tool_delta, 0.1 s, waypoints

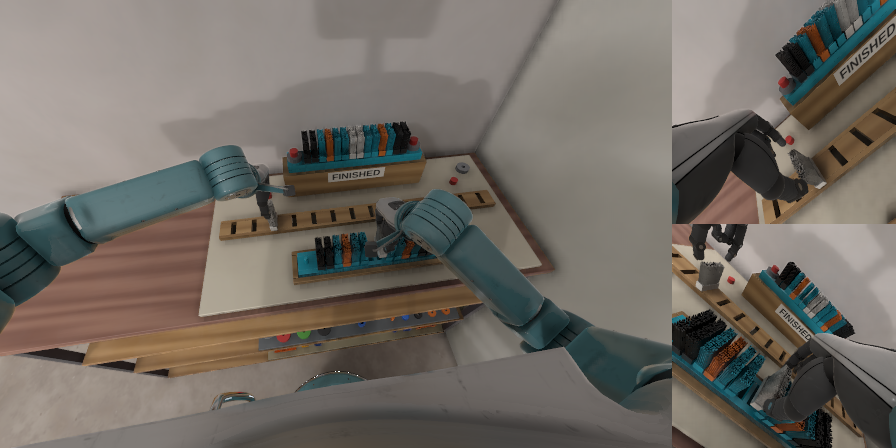R 104 479 300, 0 100 0, -15 0 99, 29, tips 15 17 124, 15 76 125, 6 45 63. L -165 476 394, 0 100 0, 15 0 -99, 39, tips 15 -10 124, 15 -84 125, 6 -44 74. Base. Camera 1369, 0 82 57, 100 0 0

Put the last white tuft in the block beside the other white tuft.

R500500518500500500485t501516497i502485497m500500500 L498500502500500500501t500500500i500499500m500500499 B500500500
